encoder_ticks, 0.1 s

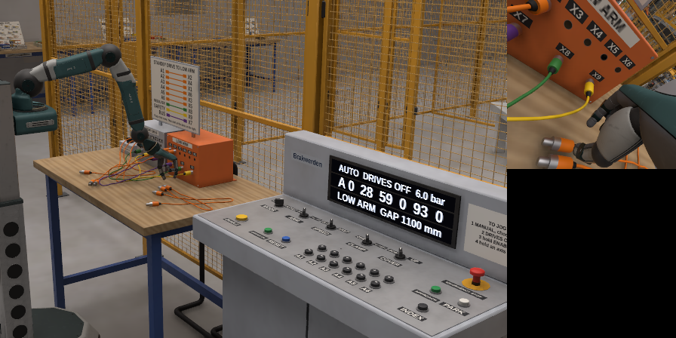R joints 21 66 101 -28 -4, 593 -191 916, 5 -6 -100, 95 -31 7, 18, tips 15 24 124, 15 70 125, 7 44 74. Torso joints 867. Base. Camera -905 -2778 1824, 58 76 -28, 80 -60 2
2287,2799,3202,1726,2005,18,15,24,124,15,70,125,7,44,74,867,0,0,2048

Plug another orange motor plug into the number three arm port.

2297,2823,3195,1686,1894,18,15,24,124,15,70,125,7,44,74,867,0,0,2048
